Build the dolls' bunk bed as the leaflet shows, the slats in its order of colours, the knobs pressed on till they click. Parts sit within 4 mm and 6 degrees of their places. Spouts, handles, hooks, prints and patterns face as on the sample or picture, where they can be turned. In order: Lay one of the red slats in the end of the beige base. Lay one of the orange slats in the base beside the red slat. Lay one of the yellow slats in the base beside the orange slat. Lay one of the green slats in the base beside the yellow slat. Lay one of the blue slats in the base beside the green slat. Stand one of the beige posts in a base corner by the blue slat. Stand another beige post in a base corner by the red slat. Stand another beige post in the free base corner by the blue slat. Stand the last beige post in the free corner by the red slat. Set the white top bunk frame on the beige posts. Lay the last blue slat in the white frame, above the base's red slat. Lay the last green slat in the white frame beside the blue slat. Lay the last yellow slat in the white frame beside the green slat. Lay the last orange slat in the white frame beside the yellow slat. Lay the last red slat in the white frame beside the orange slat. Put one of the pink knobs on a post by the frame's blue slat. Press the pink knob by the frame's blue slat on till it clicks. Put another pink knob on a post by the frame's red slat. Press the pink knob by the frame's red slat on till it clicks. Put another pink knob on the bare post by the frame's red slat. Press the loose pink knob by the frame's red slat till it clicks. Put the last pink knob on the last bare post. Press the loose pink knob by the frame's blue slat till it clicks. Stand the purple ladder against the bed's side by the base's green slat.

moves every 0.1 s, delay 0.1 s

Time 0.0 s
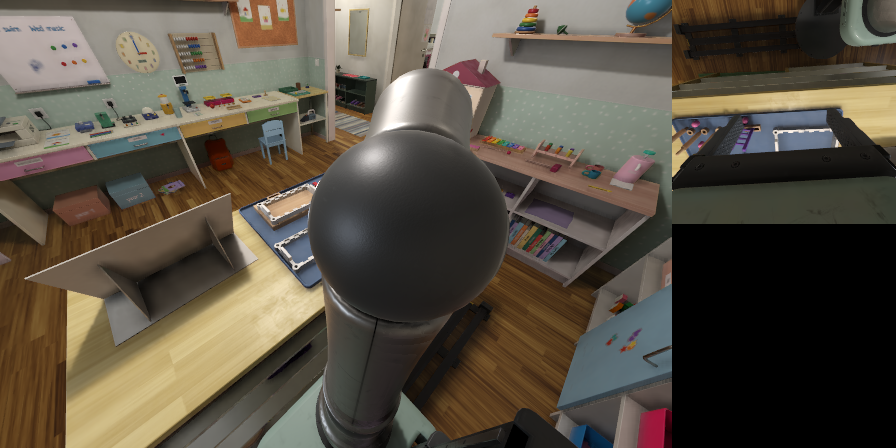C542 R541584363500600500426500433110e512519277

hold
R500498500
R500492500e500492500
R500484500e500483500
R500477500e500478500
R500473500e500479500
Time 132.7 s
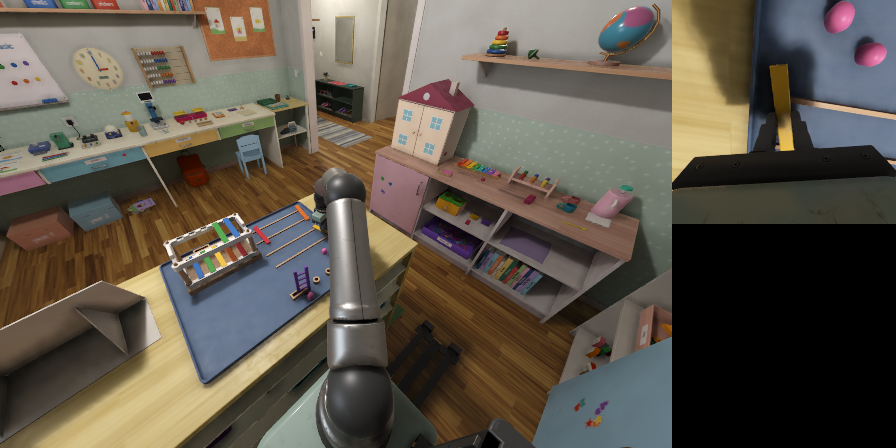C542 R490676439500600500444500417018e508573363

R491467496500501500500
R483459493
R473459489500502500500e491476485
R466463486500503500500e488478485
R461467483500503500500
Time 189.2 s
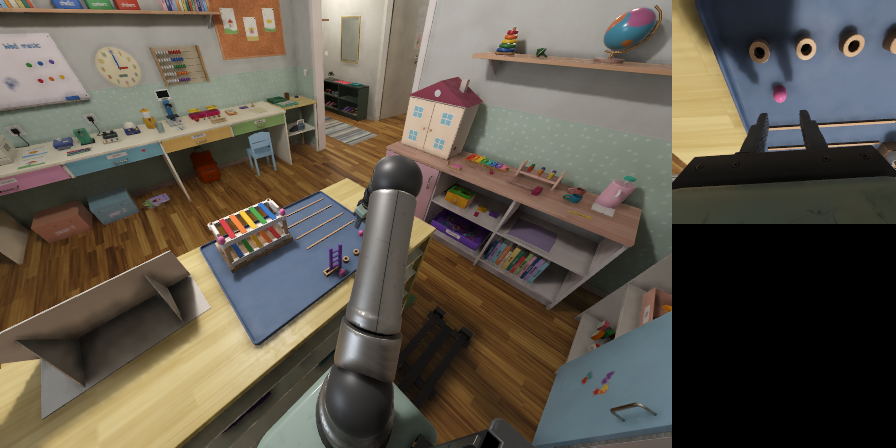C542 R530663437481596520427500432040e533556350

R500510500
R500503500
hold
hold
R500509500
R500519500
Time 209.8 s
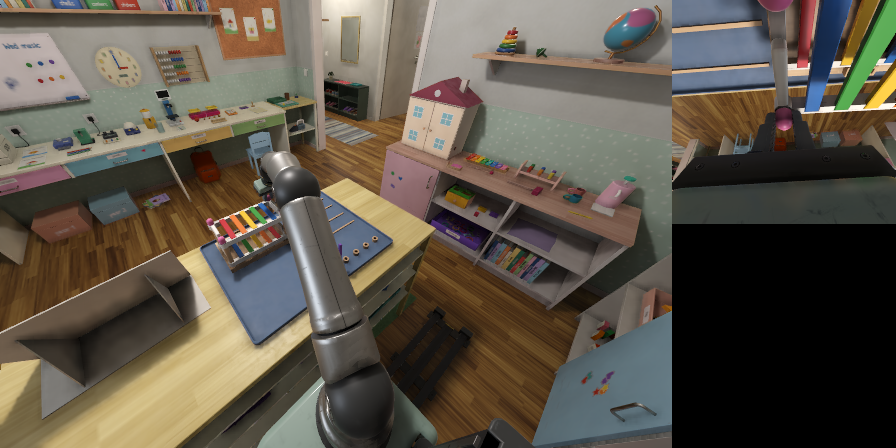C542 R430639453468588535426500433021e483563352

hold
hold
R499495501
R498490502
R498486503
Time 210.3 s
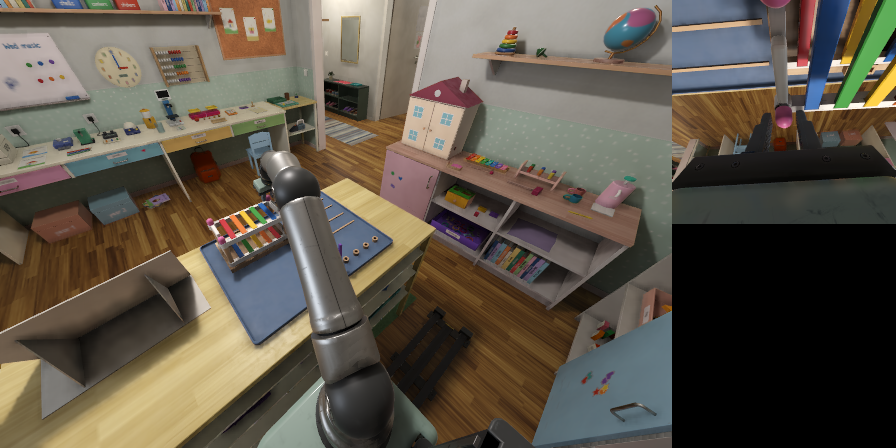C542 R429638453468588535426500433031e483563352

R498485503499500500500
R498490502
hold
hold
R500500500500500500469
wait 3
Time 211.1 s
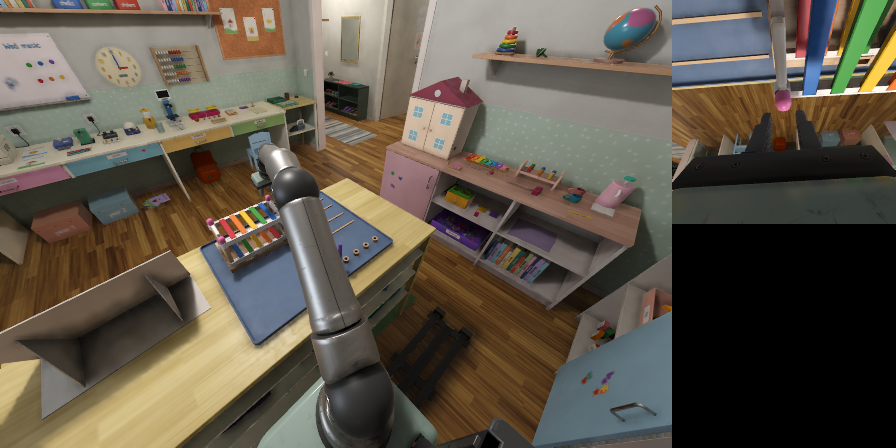C542 R429633454469588534426500433031e482564352

hold
hold
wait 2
R500501500
R500503500
R500505500
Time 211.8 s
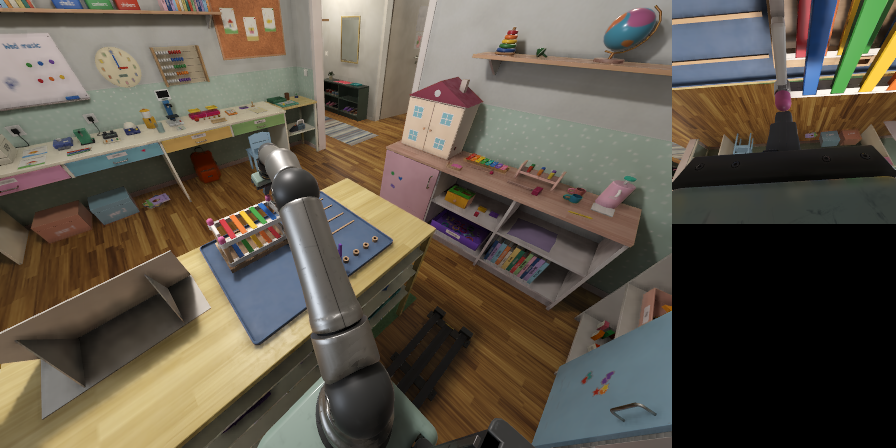C542 R429633454468588534426500433000e482564352

R500506500
R500507500
R500510500
R500512500
R500514500
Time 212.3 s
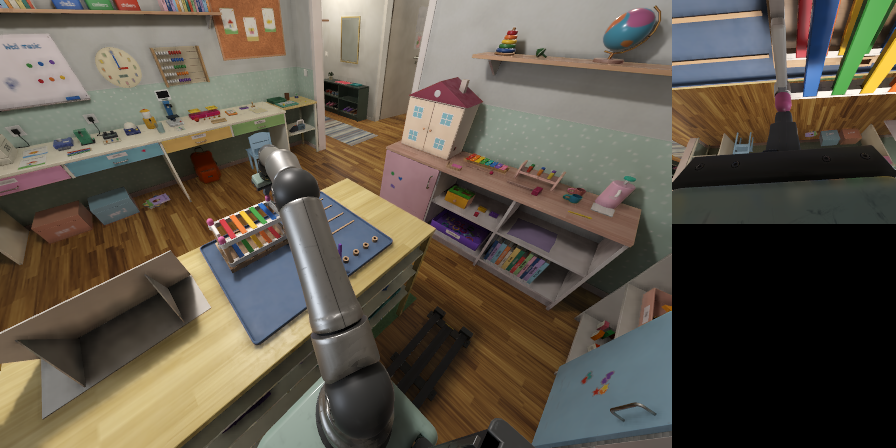C542 R428634455468588535426500433000e482564353

R500517500
R500519499
R500522499
R500524499
R500526500
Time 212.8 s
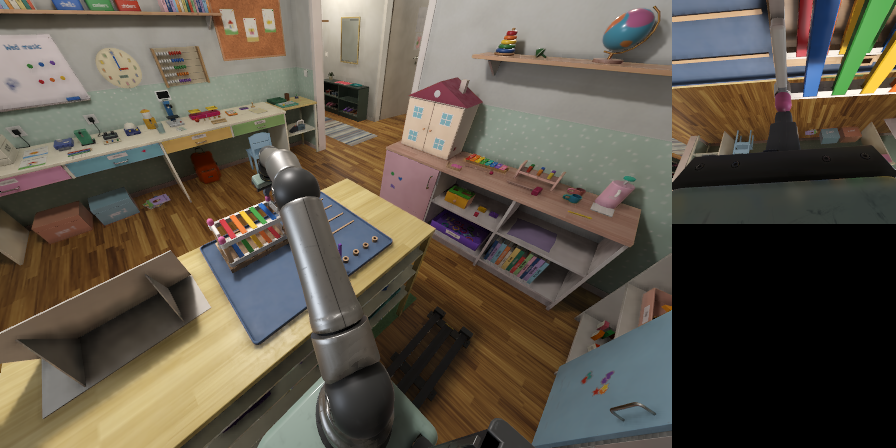C542 R428634455467587536426500433000e482564353

R500528500
R500502501498500499500
R500502500
hold
hold
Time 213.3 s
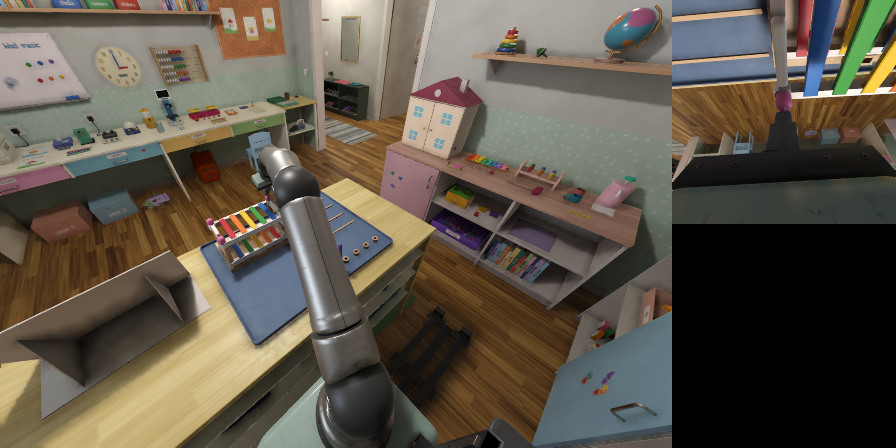C542 R429634454467587536426500433000e483564352

hold
hold
R502497498499500499540
R504490496499500499540
R514484487499501499540
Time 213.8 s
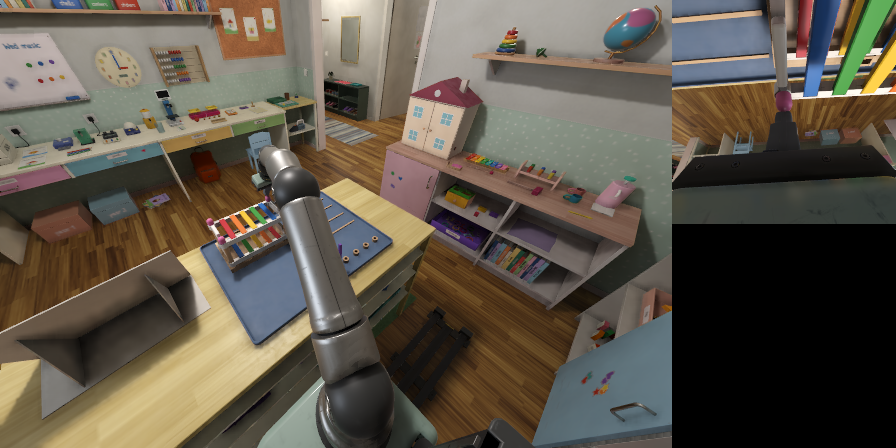C542 R429634454468588536426500433000e482564352

R526483477499503499540
R534487471499504500532
R538493467499504500500
R540497465499504499500
R541498465499504499500
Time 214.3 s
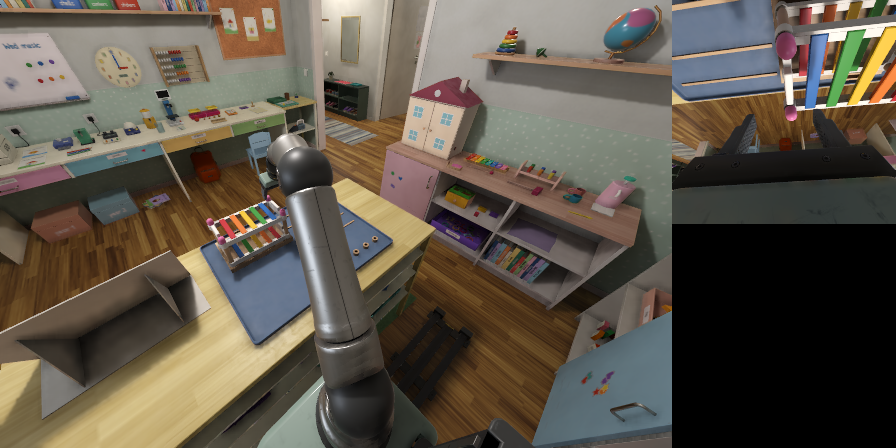C542 R441627444470589535423500436074e491546340

R540500465498504499500
R540501465498505499500
R540501465499505499500
R540501465499504499500
R540501465498504499500
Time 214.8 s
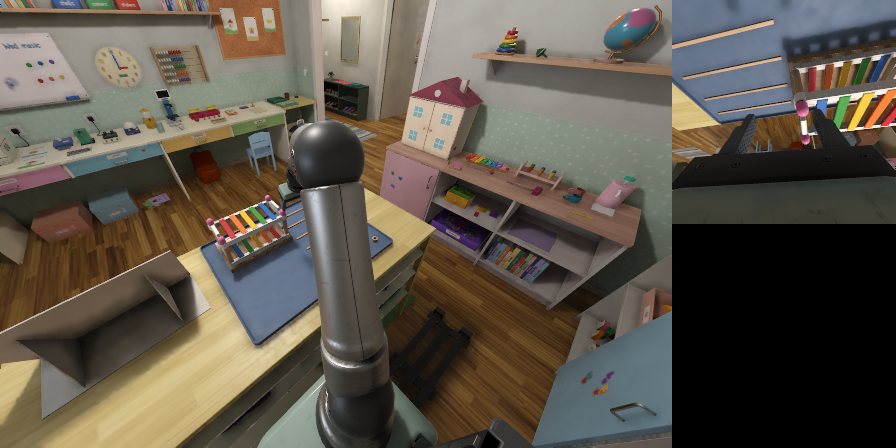C542 R465627422475590537417500444074e501532324

R540502465498504499500
R540503465499504499500
R540504466499504499500
R539506465498504499500
R538509466498504499500
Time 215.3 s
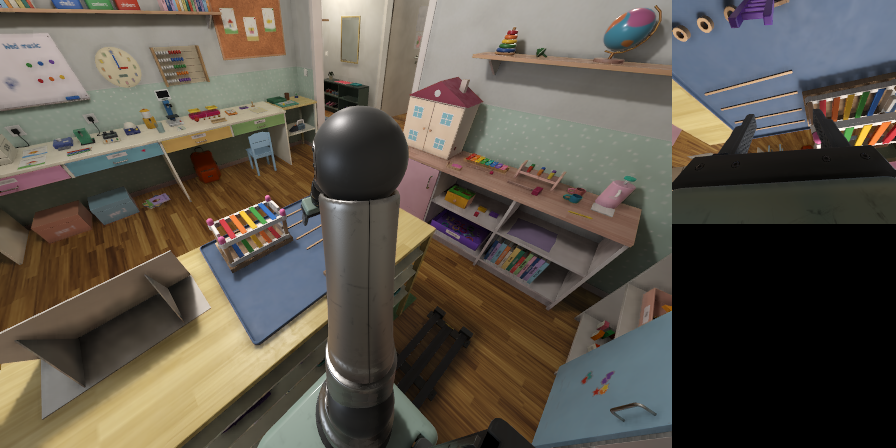C542 R487628403479590537413500450074e510524307

R532514472499504499500
R523519480499503500500
R512519490
R505516497
R501509500
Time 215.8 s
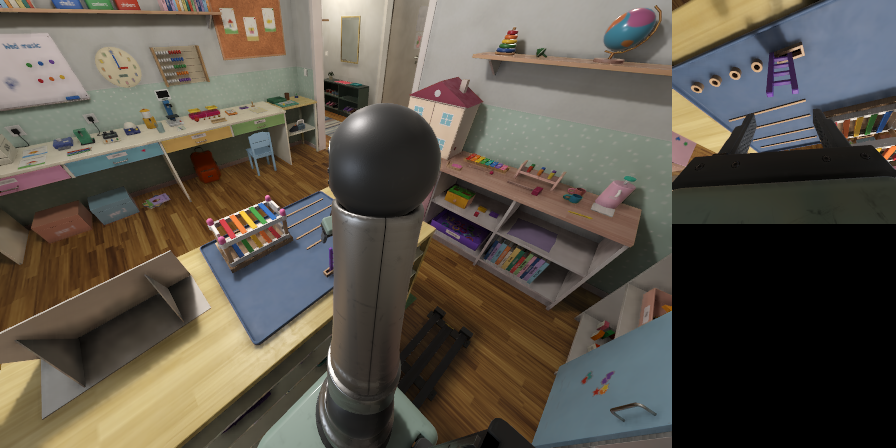C542 R502636390481591537410500455074e513522301

R500503500
hold
hold
R499503500500498500500
R499508499500496499500
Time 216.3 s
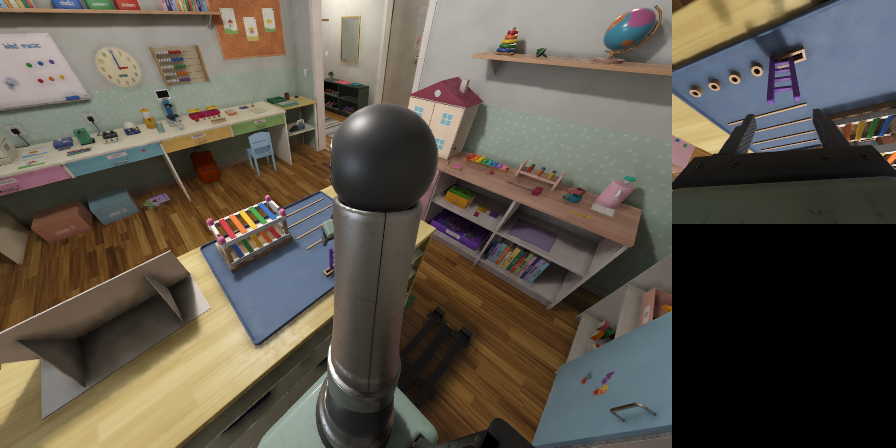C542 R502638390481591536411500455074e514522303

R499517499
R500524500500499500500
R500525500
R500519500
R500510500
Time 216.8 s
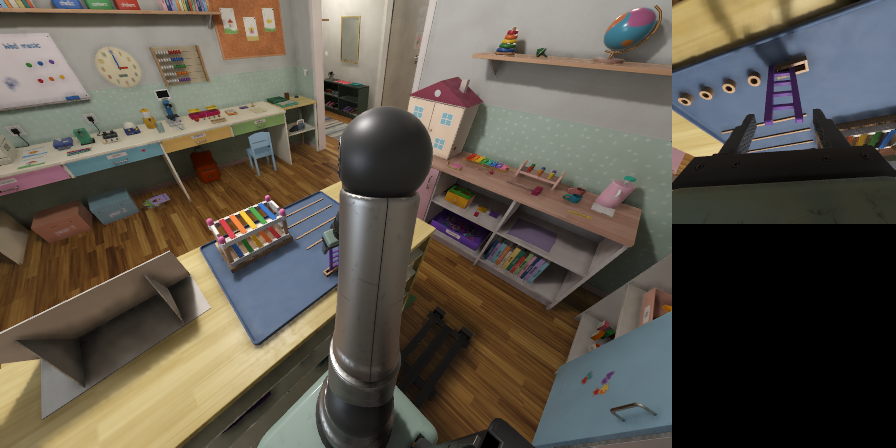C542 R502649390481591535412500452074e516525310

hold
hold
R500500500500500500460
R500500500500500500460
R500500500500500500460
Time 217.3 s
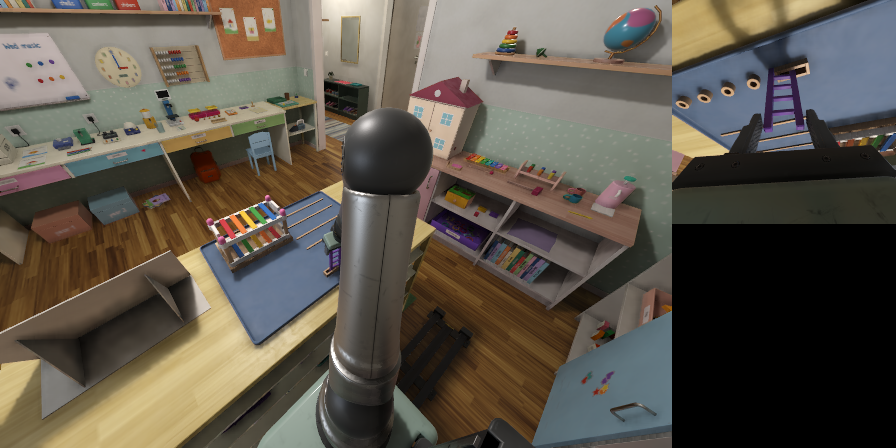C542 R502650390481591536412500452048e517526313

R500500500500500500490
R500500500500500500490
R500500500500500500490
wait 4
R500492500
R499482500
R496468501
R491458504500499500500
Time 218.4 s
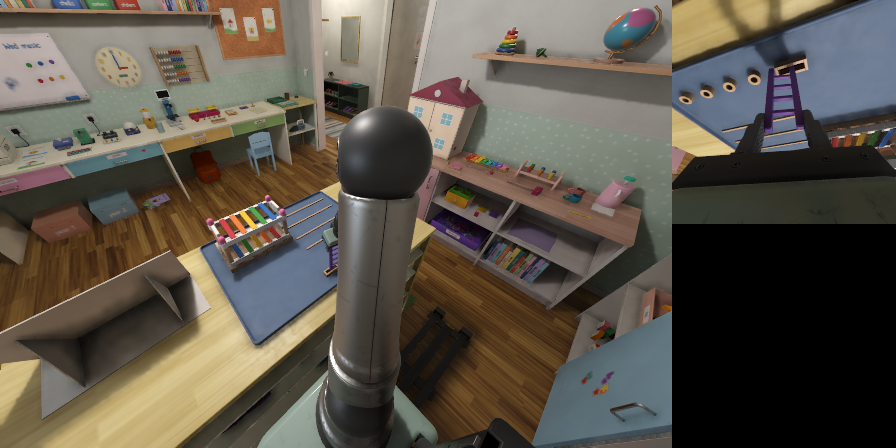C542 R502645390481592535412500452047e515525310

R482455508
R471459512500498500500
R462465515500498500500
R457471517500498500500
R454477519500498500500
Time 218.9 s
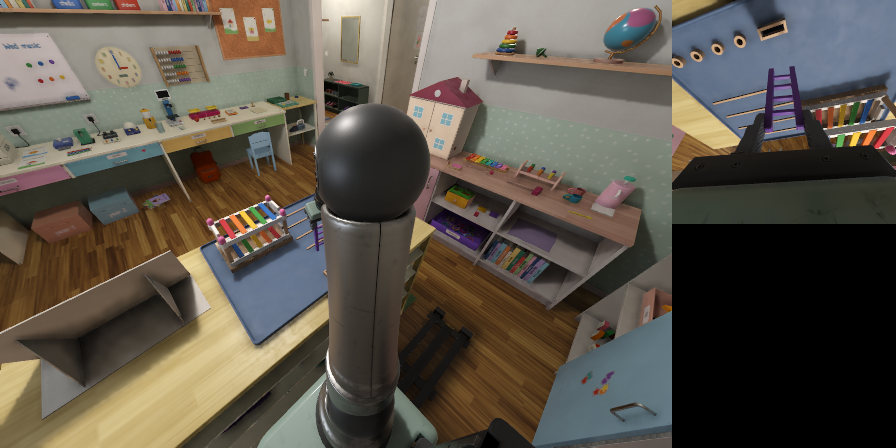C542 R487623396480592535414500449047e510521299

R452482519500497500500
R451484519500497501500
R450486520500498501500
R450487520501498500500
R450488520501497500500
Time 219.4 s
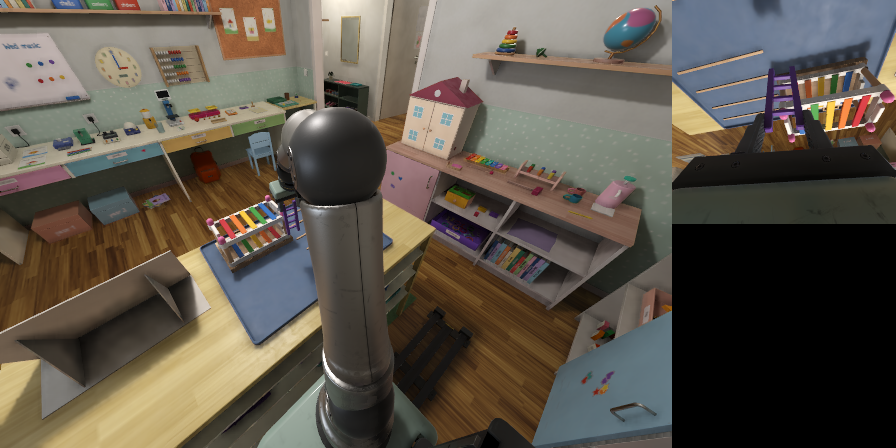C542 R460613406478592533416500446047e503524307

R451487519500497500500
R451487520500497501500
R450487520500497501500
R450487520500498500500
R451489520501498500500
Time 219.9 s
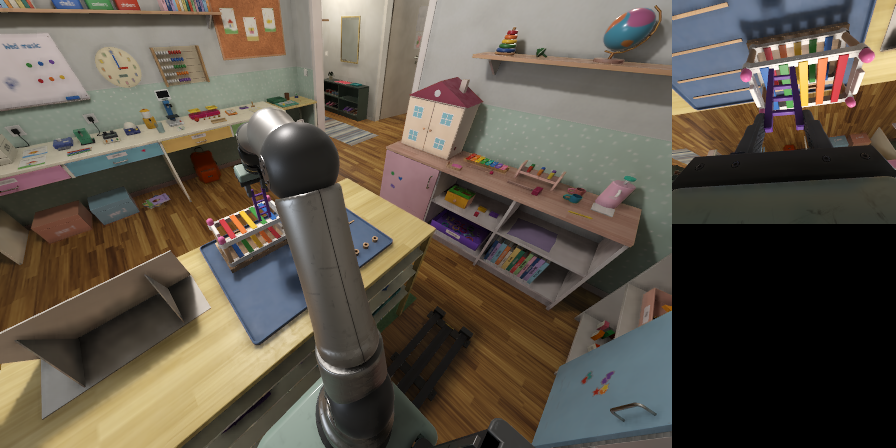C542 R436607416477592532419500441047e492532320

R451491519501497500500
R453493519
R454498519500498501500
R456505517500497501500
R461511516
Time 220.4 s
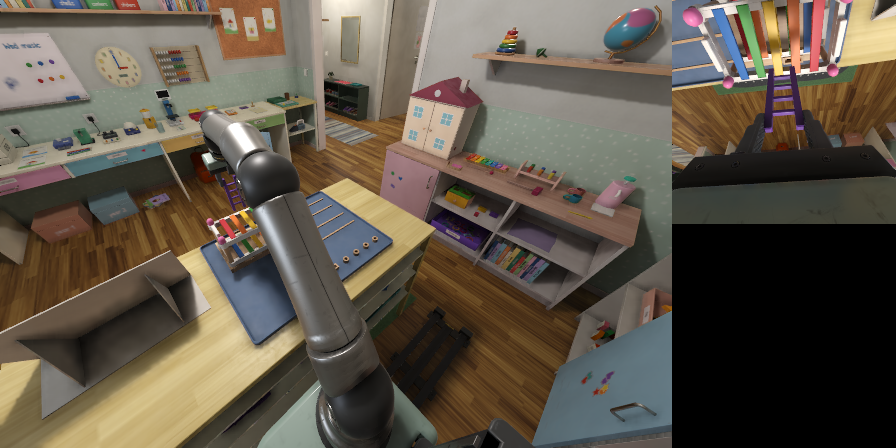C542 R407603427476592531422500438047e476547334

R469520513501499500500
R479528509501499500500
R489531505
R495533502
R499533500
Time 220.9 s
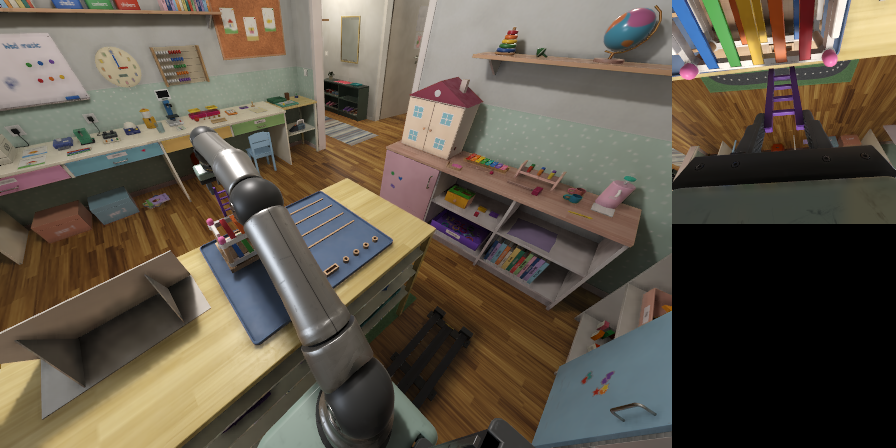C542 R395617432475592531423501436047e465564342

R500534500
R500533500
R500532500
R500527500
R501520500
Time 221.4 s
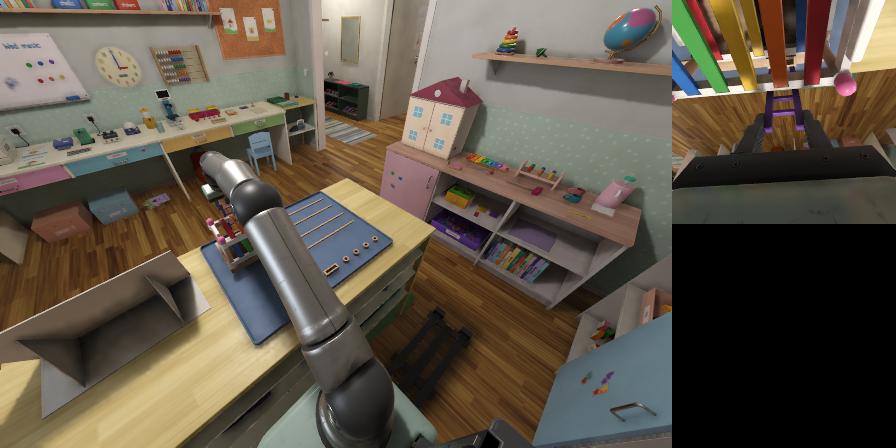C542 R394634432475592531423501436047e464566343

R501510500
hold
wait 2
R499501500500500501500
R499503500
R500504500
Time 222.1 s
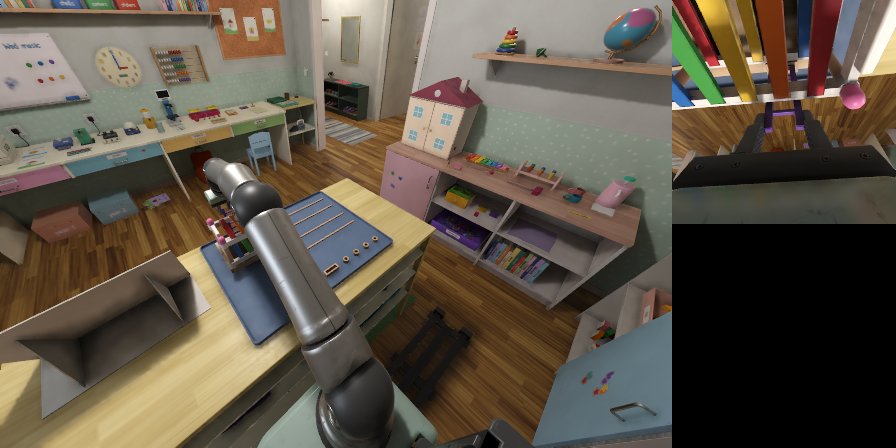C542 R394639432475592531423500436047e464567344

R500505500
R500505500
R500506500
R500506500
R500505500
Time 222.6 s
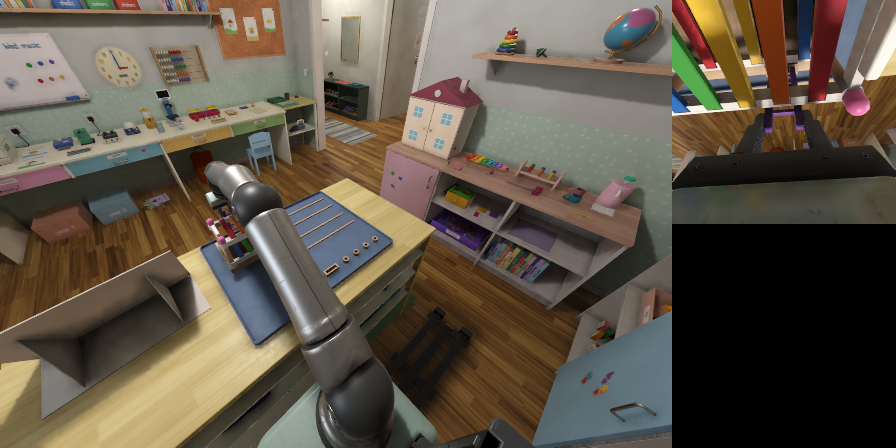C542 R394642432474592531423500436047e464568344

R500505500
R500505500
R500505500
R500505500
hold
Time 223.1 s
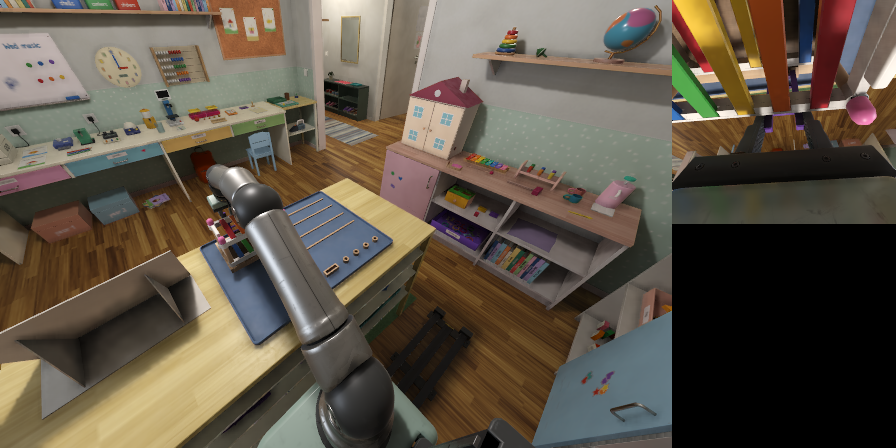C542 R394645432474592531423500436047e463569345

R500504500
hold
hold
R500500500
hold
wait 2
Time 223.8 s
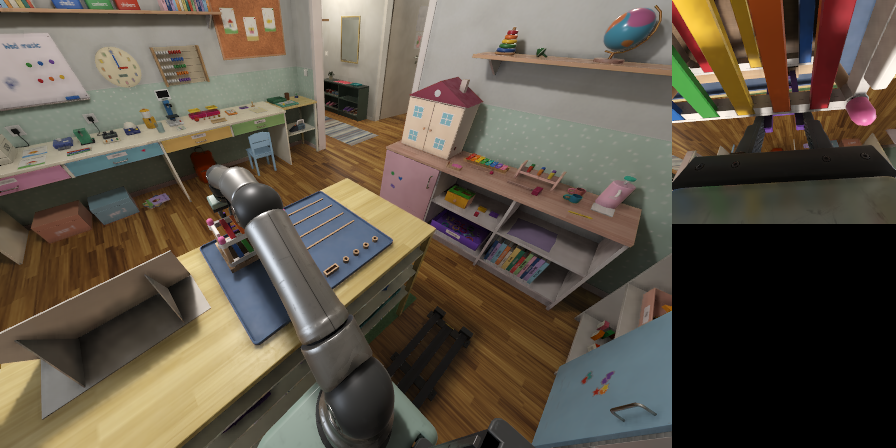C542 R394645432474592531423500436047e463568345

R500500500500500500516
hold
hold
hold
R500498500
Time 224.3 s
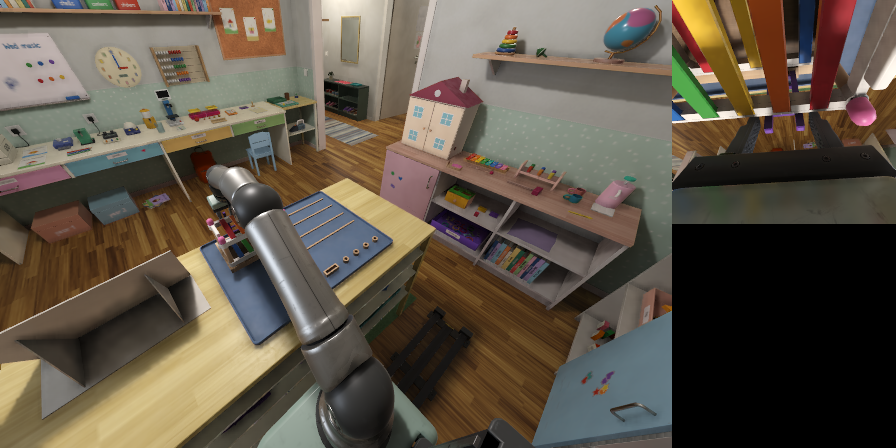C542 R394645432474592531423500436063e463568345

R500494500
R500487499
R502475498
R505466493
R513462484
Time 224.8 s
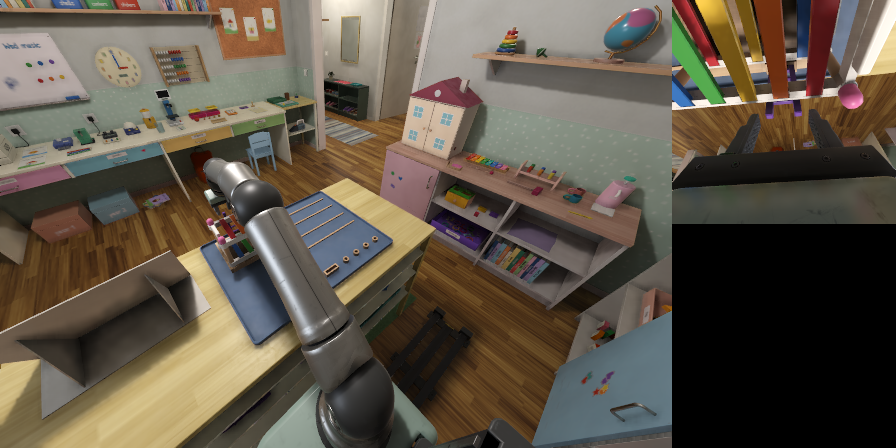C542 R395636431474591531423500436063e464566343

R519464475500500500507
R523467470
R524471468
R525474467
R525478467
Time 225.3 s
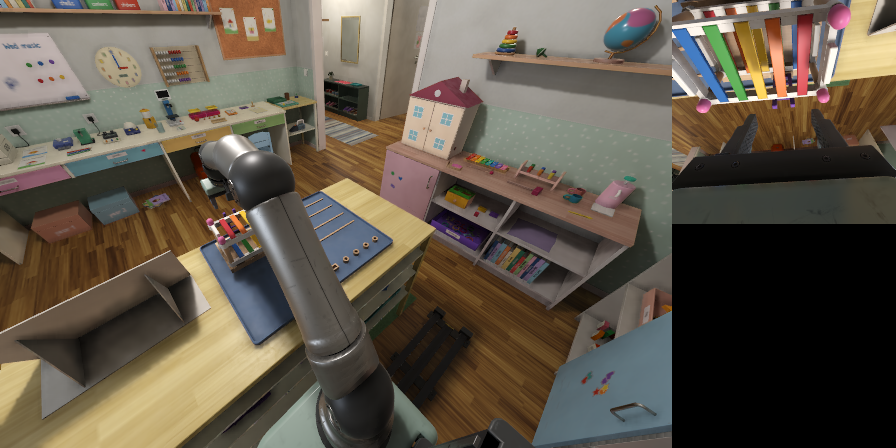C542 R406618417474591532423500436070e474545330

R523486470
R517496477
R510505487
R504509494
hold
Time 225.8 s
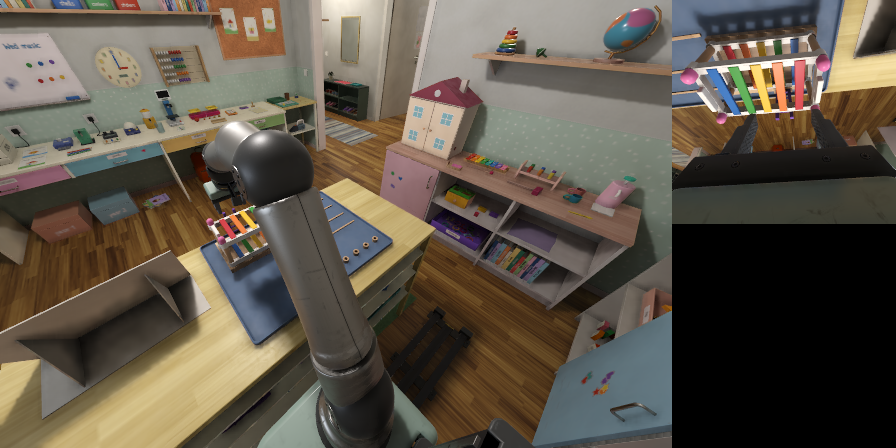C542 R416615405474591531423500436070e484533318

hold
hold
hold
hold
hold
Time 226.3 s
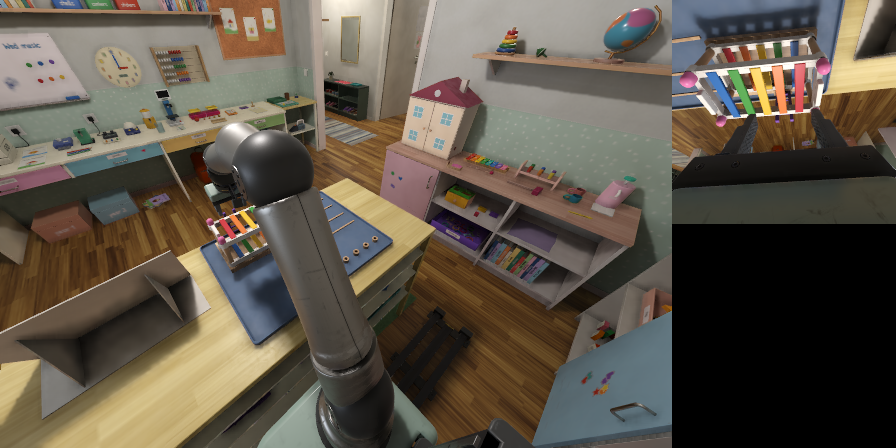C542 R416616404474591531423500436070e484533318

hold
hold
hold
hold
hold
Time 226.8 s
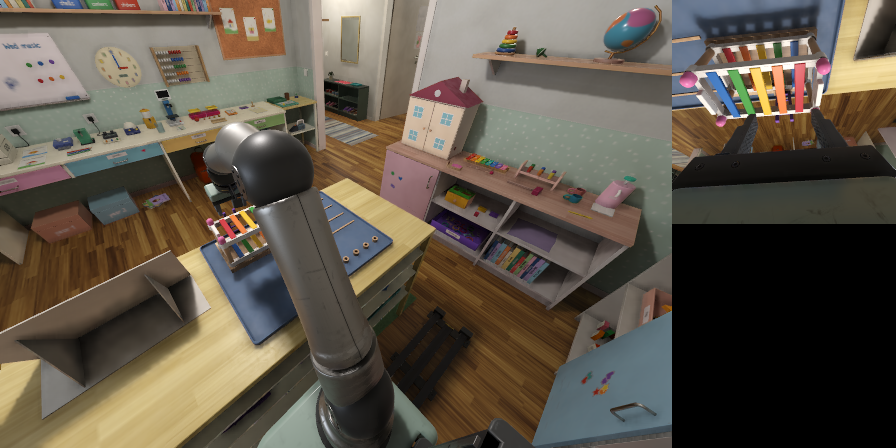C542 R416616404474591531423500436070e484533318

hold
hold
hold
hold
hold
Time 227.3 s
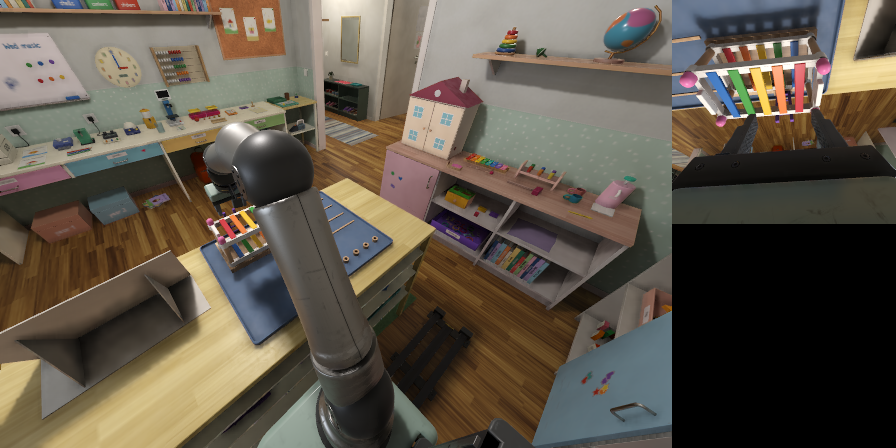C542 R416616404474591531423500436070e484533318

done
